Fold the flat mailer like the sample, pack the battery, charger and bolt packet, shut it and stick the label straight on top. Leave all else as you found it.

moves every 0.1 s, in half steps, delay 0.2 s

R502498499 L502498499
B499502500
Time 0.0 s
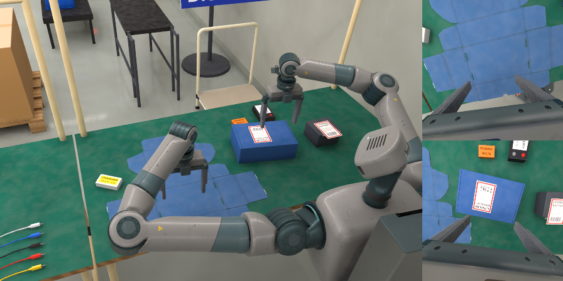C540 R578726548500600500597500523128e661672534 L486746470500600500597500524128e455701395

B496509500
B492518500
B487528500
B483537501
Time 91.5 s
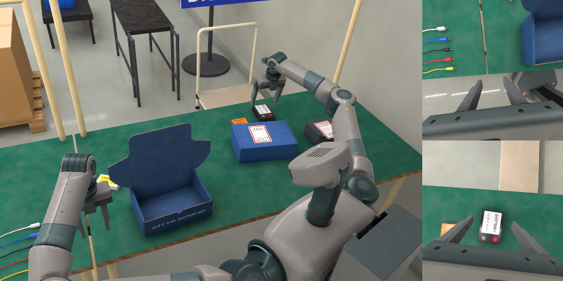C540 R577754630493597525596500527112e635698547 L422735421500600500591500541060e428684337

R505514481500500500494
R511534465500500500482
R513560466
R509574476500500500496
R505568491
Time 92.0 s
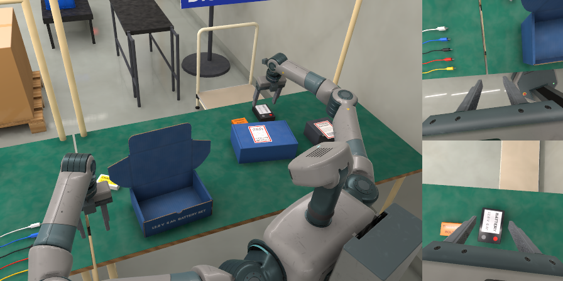C540 R577756628493597525596500527094e638699547 L422735421500600500591500541060e428684337

R501552496
hold
hold
hold
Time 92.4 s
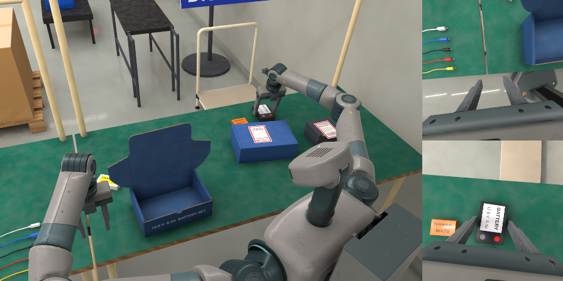C540 R578767626493597525596500527090e642704547 L422735421500600500591500541060e428684337

R501500498500500500479
hold
hold
R501498498
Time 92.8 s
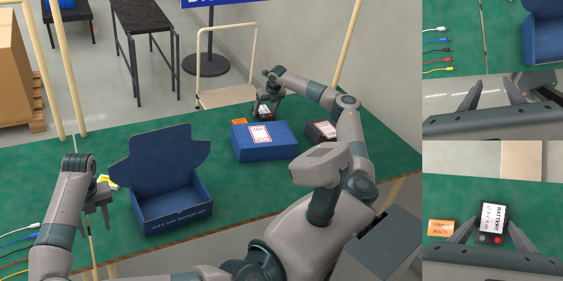C540 R578768625493597525596500527082e642704547 L422735421500600500591500541060e428684337

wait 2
R499454486
R496412473
R489372454500498500500
R487358434
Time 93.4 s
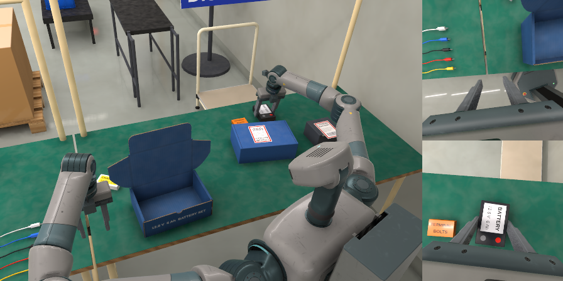C540 R578768625493597525596500527078e642704547 L422735421500600500591500541060e428684337

R481368414500496500500e523444485
R478386398500496500500e526448485
R474416382500496500500e531462484
R471444366500496500500e533474486
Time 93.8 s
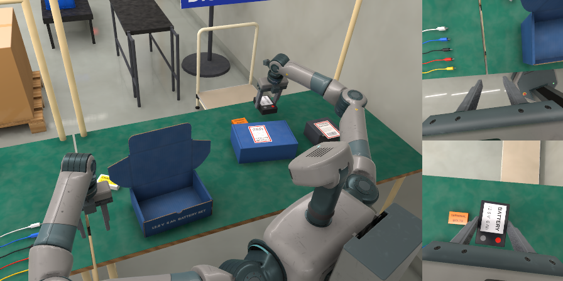C540 R576749617493597525596500528078e645696545 L422735421500600500591500541060e428684337

R469468356e532486487
R468484351499496502500e526492491
R468492348e519492493
R467496347499496502500e509490495
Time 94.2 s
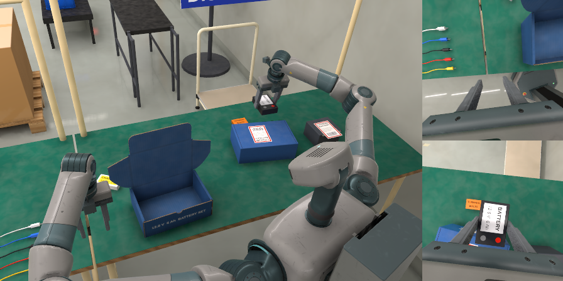C540 R571738595493596525595499530078e652691542 L422735421500600500591500541060e428684337

R468496345
R467498347498496499500
R467496347
R468496348498496499500
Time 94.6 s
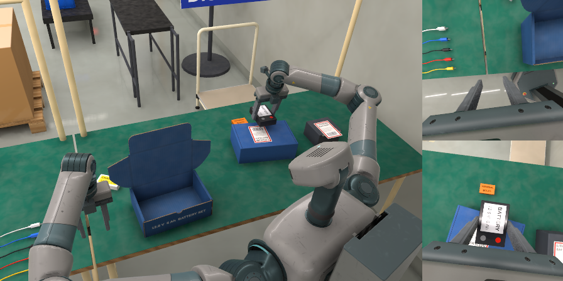C540 R566738572492596525595500531078e654689541 L422735421500600500591500541060e428684337

R468496348e465472504
R468496348499496502500e452468504
R467496347e442462504
R467496347499496502500e429460503
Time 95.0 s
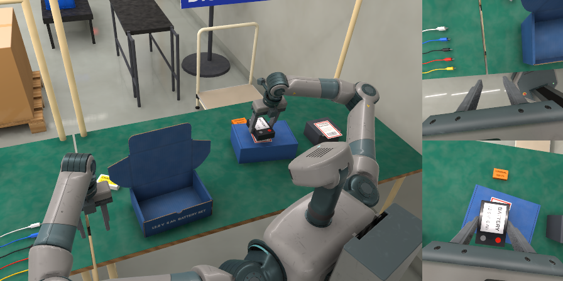C540 R561738552492596525594499533078e650687542 L422735421500600500591500541060e428684337

R467498347e417456503
R468498348497496500500e408450498
R468498348e395448495
R464498350498496499500e381442489
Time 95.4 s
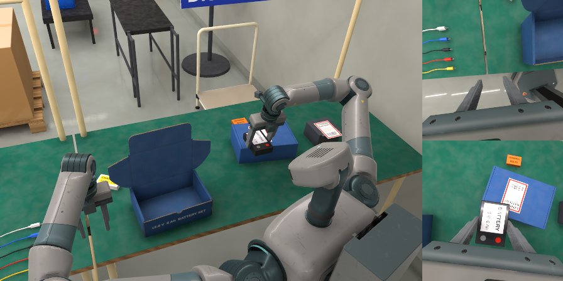C540 R556737528491596525594500534078e641681542 L422735421500600500591500541060e428684337

R448498357e362442484
R429496370500496500500e347444474
R401496396e341458469
R379498420499496502500e344472465
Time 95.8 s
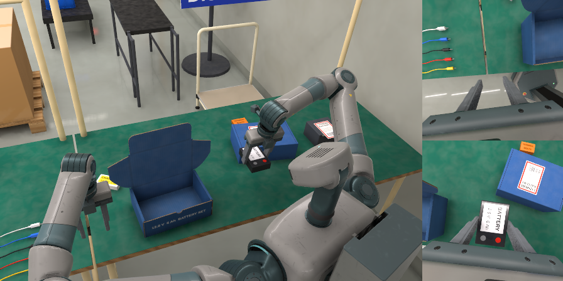C540 R550738506491596525593500536078e623672541 L422735421500600500591500541060e428684337

R364498444e352486462
R356498457499496502500e360496461
R353496463499496502500e367502456
R351496466e372508453
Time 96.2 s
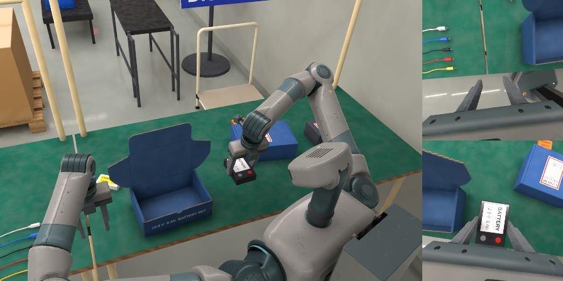C540 R533738492491597525593499538078e598665535 L422735421500600500591500541060e428684337

R352496468500496503500e378510447
R352500468e380516444
R358514470500496503500e386524443
R370528472e396530447
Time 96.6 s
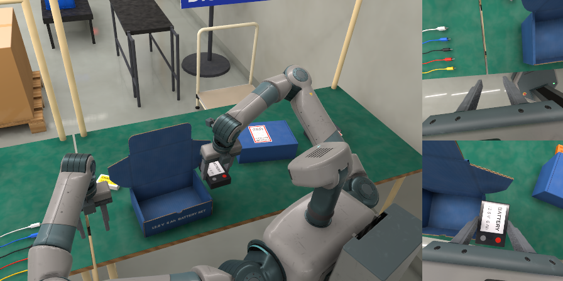C540 R510738486491597524592499539078e578666528 L422736421500600500591500541060e428684337

R409528481
R449516489
hold
hold
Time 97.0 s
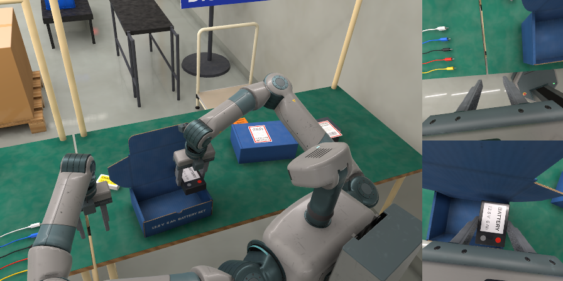C540 R488742482490597524591499540078e560670519 L422736421500600500591500541060e428684337

hold
hold
R506496484
R509502471
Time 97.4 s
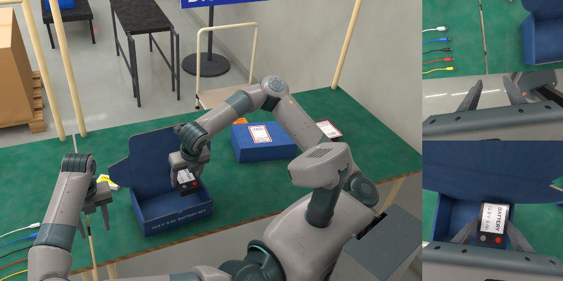C540 R487742481489597524591500541078e560670519 L422735421500600500591500541060e428684337

R510526469
R508556478
R505582491500498500500
R504594498
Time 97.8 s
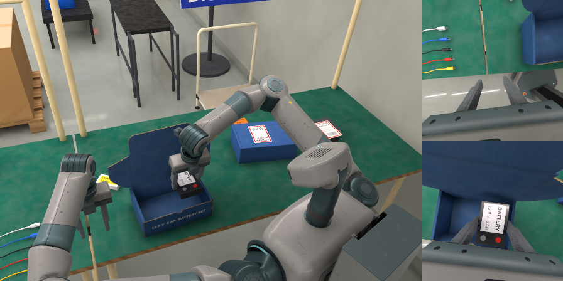C540 R487743478489597524591500541078e558670518 L422735421500600500591500541060e428684337

R503592500
R504586498
R504570498
R504552498
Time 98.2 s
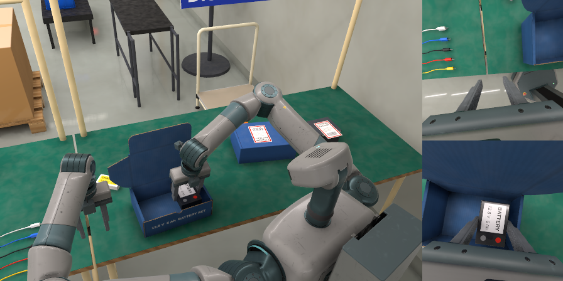C540 R487757477489597524591500541078e555678519 L422736421500600500591500541060e428684337

R503530500
hold
hold
hold
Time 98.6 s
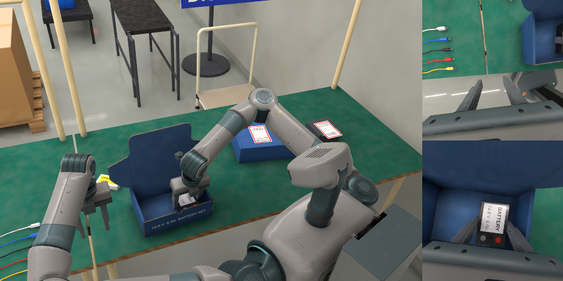C540 R487767477489597523591500541078e554684520 L422735421500600500591500541060e428684337

hold
R503496500
hold
hold
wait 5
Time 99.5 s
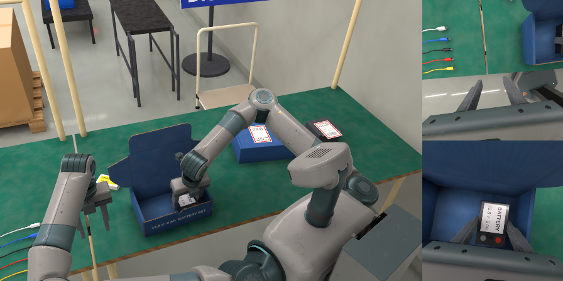C540 R487767477489597524591500542078e554684520 L422735421500600500591500541060e428684337

R503498500500500500510 L503454500499494502503
R503498500500500500509 L502410501499486502500
L498370506500480500500
R503492500 L493362515500476500503e513432540
R503456500 L475380539500474500500
R501412498500500500506 L455406566499472502500
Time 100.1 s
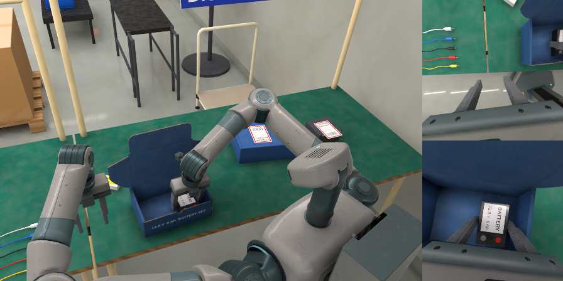C540 R487767477489597524591500542087e554684520 L421725421500600500589500546063e429680339

R503374500 L437442591500474500500
R507358501500502500504 L426468607499476502503e502458622
R532370506 L419488615502476501500e503468630
R561396512498502499500 L417496618500476503500e508476637
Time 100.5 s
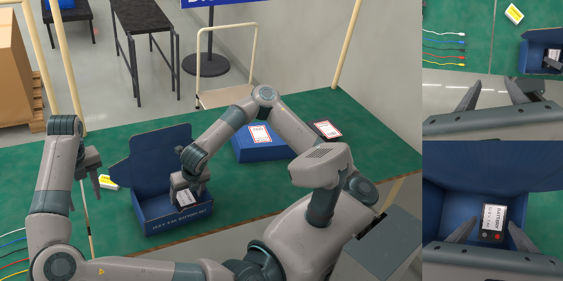C540 R487757477489597524591500541093e555679519 L415709429501600500581500558066e430670351

R598434520496500499500 L418500619500476503500e512484648
R627464526494502498500 L426500623500478503504
R645486530494502498500 L449500629500476503500
R652496531494502498500e619496561 L476500634500476503500
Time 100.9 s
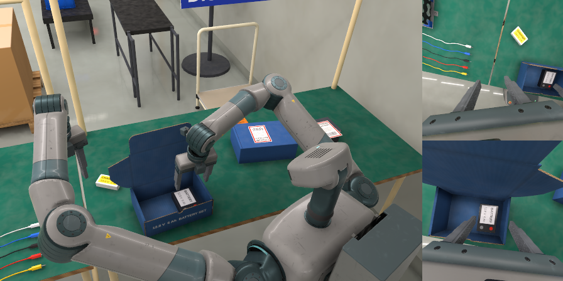C540 R497739479490597523591500541097e568668523 L401708449501600500572499570073e432664378

R653500529495502496500 L512500635502476504500
R656500529495502496503 L540500633502476504503
R655498530494504495500 L562500628502476504500e551500626
R651500538 L572504626500476503500e559504625
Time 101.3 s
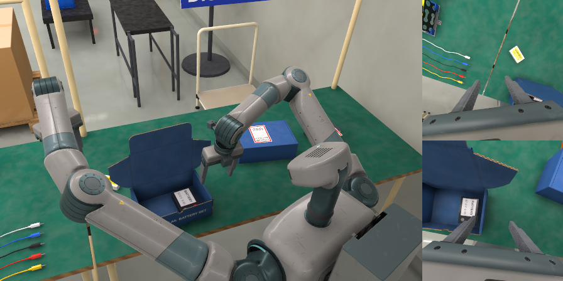C540 R516738484490597520592501540097e582667531 L396708468501600499564500577073e436665396

R633500562493504496500 L576514621502476501500e557508618
R610500587493502496500 L573532616500474500504
R574500614491502495500e645558536 L558566590500474500500
R543500633494502495500e619558527 L539600562502474501500
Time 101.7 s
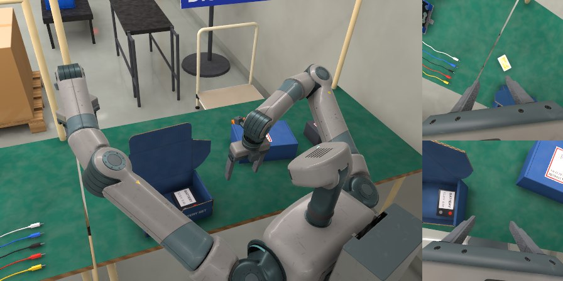C540 R539738490492598518592501539100e604669538 L406708488500600500553500585076e444665415

R518500643495504496500e594554519 L520626530502474501500
R504500647495504496500e571552515 L508638509503476500503
R500500649e553546511 L503642500501478498500
R499500651497502497500e539542509 L503644497501478498500
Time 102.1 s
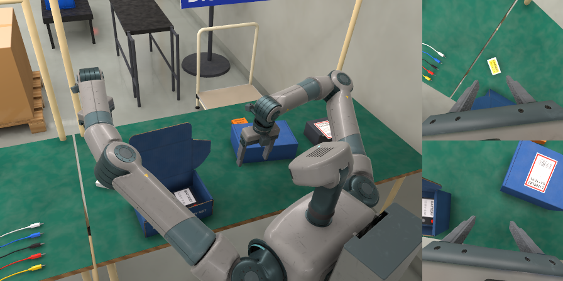C540 R549738512494599513593501538100e628680543 L413724500499600499539501592083e444672421

R499500653497502497500e526532506 L503644497500478500500
R498498652497502497503 L503636497500478500500
R498498652497502497500 L503598497
R498498652497502497500
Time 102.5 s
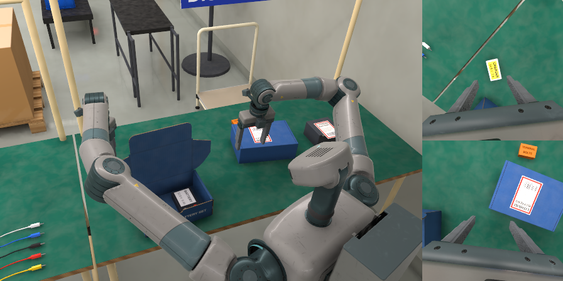C540 R549738535496599509593501536101e634685545 L414747501500600499527501596083e438681419

R498498652 L501520498503496500500
R498498652498504499500
R498498652498504499500
R496500651497504497500 L500498497500500500500
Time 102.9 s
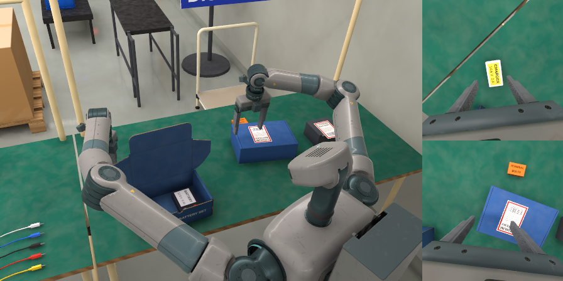C540 R548738559497600506593500536103e633688546 L414757500500600500522500598083e436684418

R496508651497502497500
R497520646497502497500e418508504
R496546635498502499500
R498572621498502499500
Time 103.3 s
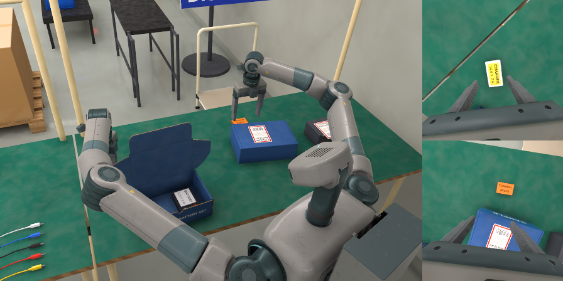C540 R548739583498600503594501534103e624690547 L414757500500600500522500598083e436684418

R496598604500502497500
R498608587500502497500
R498586558500502497500
R497552531
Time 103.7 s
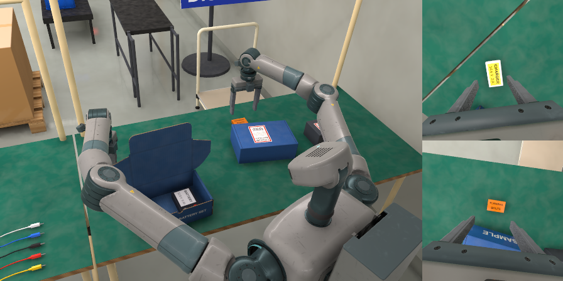C540 R548748600499600500594501533103e615694547 L414757500500600500522500598083e436684418

hold
hold
hold
hold
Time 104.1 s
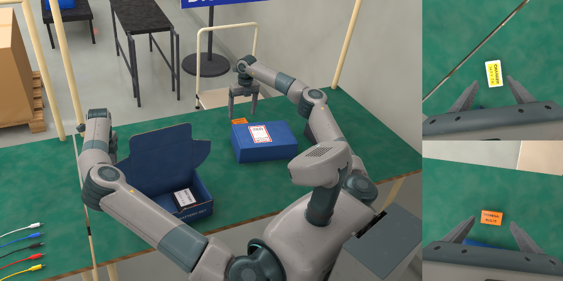C540 R548759608500600499595500532103e608699547 L414757500500600500522500598083e436684418

hold
hold
L492514506500500500494
L484532516500502500483
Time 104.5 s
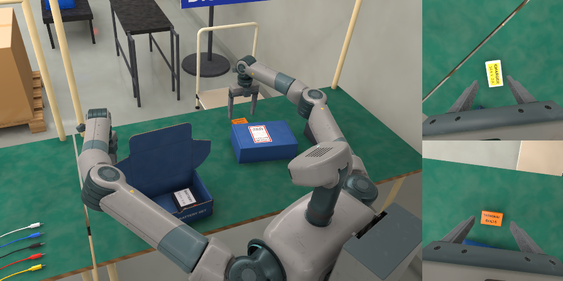C540 R548759608500600500595500532103e608699547 L414757500500600500522500598083e436684418

L484554516
L491566511500502500496
L496558502
L500542497e499524510
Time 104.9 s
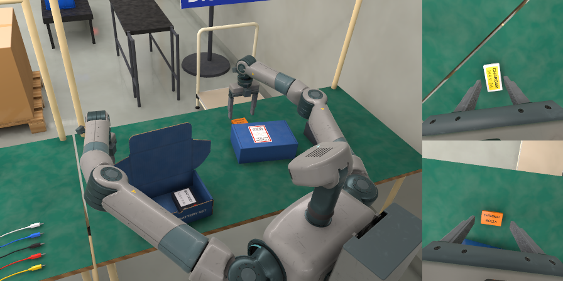C540 R548759608500600500595500532103e608699547 L412762503500600500523500597062e437687421

L500522497
hold
hold
L501500498500500500479
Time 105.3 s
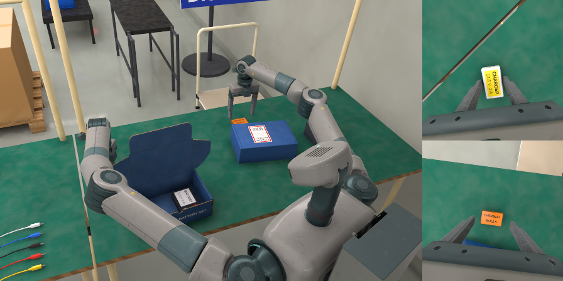C540 R548759608500600500595500532103e608699547 L411769503500600500523500597062e437691421

hold
hold
hold
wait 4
L503498497
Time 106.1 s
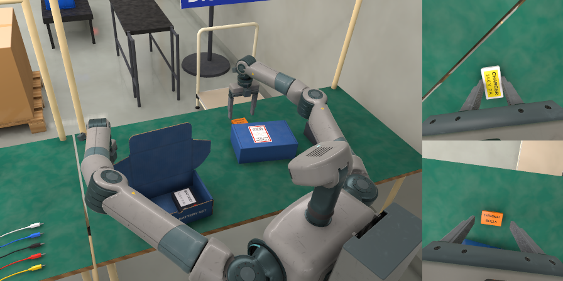C540 R548759608500600500595500532103e608699547 L411769503500600500523500597049e437691422

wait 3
L500454487500502500500
L501410477500506500500
L501370462502510501500e499436467
L504358449500514500500e501428459
L503356440500516500500e500428453
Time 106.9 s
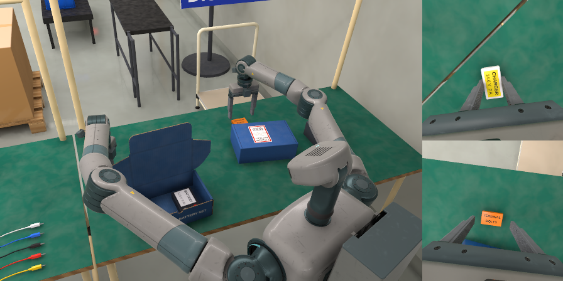C540 R547759608500600500595500532103e608699547 L411759501500600500525500597049e436686418

L501358436498518499500e503434453
L503360437498520499500e506438455
L501360436500520500500e506440458
L503360437500520500500e511442462
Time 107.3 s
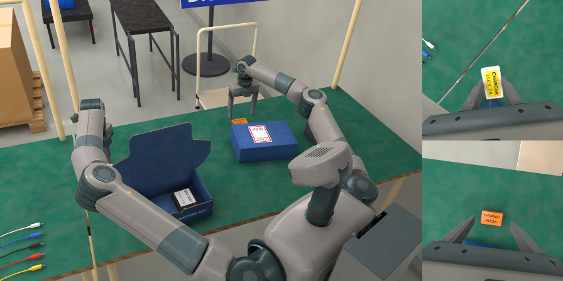C540 R548759608500600500595500532103e608699547 L412737492500600500534500594049e436674409

L501360436500518500500e514444465
L501360436498518499500e520444473
L503362432498518499500
L503374419500520500500
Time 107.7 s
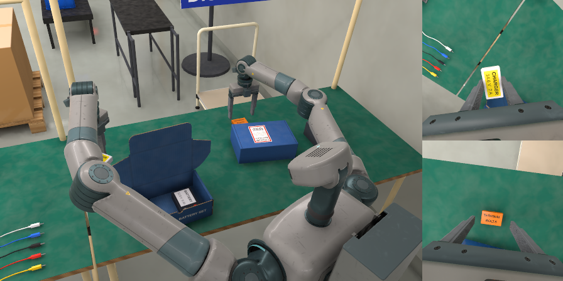C540 R548759608500600500595500532103e608699547 L412716482500600500544500590049e437665402

L503392400500522500500
L502424379500522500500
L502452364500520500500e480490384
L503476354500520500500e481494367
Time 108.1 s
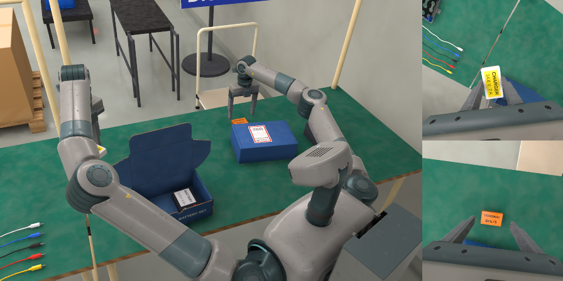C540 R548759608500600500595500532103e608699547 L412699471500600500552500585049e438659395

L507490349498520499500e489496360
L517496352498522499500e491504365
L534498369498524499500e494514380
L562498432498526499500e498508433
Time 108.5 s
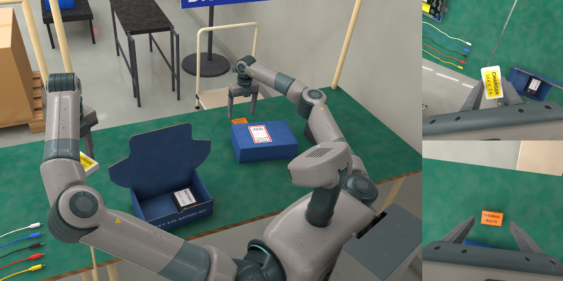C540 R547759608500600500595500532103e608699547 L412695445499600501563500578049e435657368

L588500501498526499500e505492494
L605500562498524499500e510476547
L612506594498522499500e515470575
L608524598500520500500
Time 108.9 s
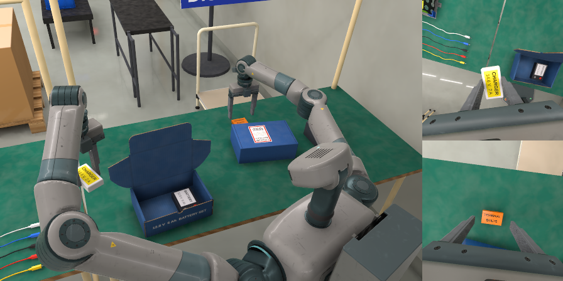C540 R547759607500600500595500532103e608700547 L421695438500600500572500570049e435658359

L600546592500520500500
L586576578501520498500
L573602566501520498500e488524558
L562620557501520498500e483534551
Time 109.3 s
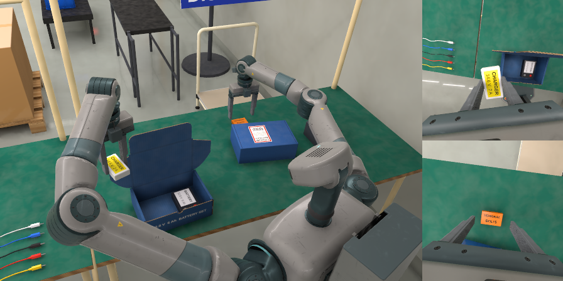C540 R548759608500600500595500532103e608699547 L437700453499600499579501561049e437654370

L556628552501520498500e478546552
L553632549501520498500
L551632548501520498500
L550632547501520498500
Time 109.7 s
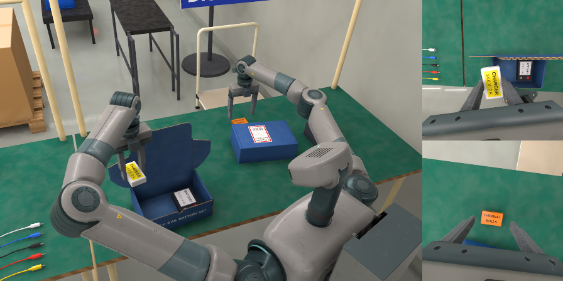C540 R547759608500600500595500532103e608699547 L447718463499600499585501552049e435658378

L548624543501518498500
L537590531
L523550516
hold
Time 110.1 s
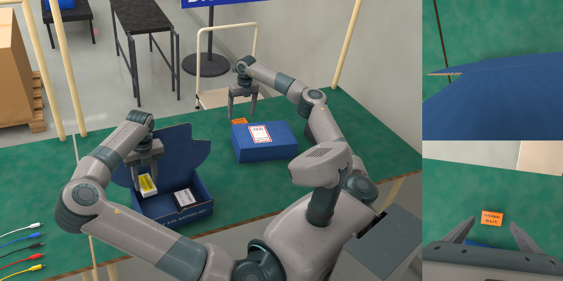C540 R547759608500600500595500532103e608699547 L455739470500600499590500543049e432667387

L504502498502502501500
hold
hold
L501528498500500500500e498510509
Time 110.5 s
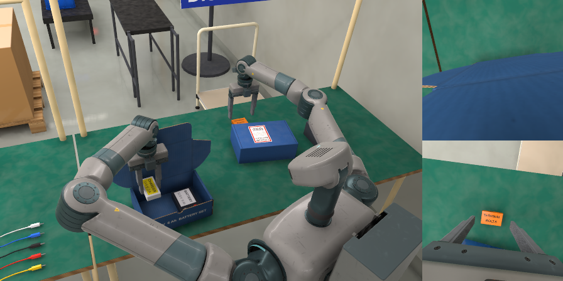C540 R548759608500600500595500532103e608699547 L456743472500600500591500541049e432669390

L501560498e493524512
L501588498e487538515
L501598498e485546518
L503594497e486546517
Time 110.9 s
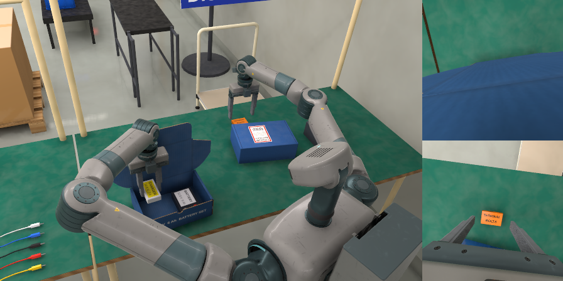C540 R548759608500600500595500532103e608699547 L457750472500600500591500541049e431672391

L503588497e487544518
L503572497e490538515
L501554498e493530512
L503532497
